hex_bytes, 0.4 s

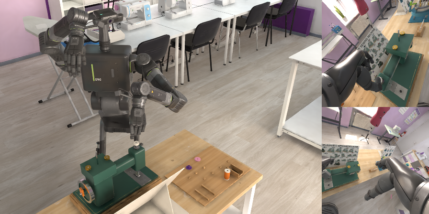R -353 613 1325, 0 100 0, -6 0 -100, 96, tips 15 -12 123, 21 106 124, 4 106 125, -13 107 122, -28 104 102. L -148 938 1278, -20 98 1, -9 -3 100, 31, tips 16 -15 110, 16 -78 108, 6 -43 74, -10 -40 66, -21 -39 60. Base. Camera 1280, 0 52 85, 100 1 0

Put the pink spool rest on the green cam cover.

8008008008008008000008008008008008008008008008008008008008008008003E5A9075078F9A4905B788027D57FE7FE8277FA8008027ED8008008007FE8007F3800800800
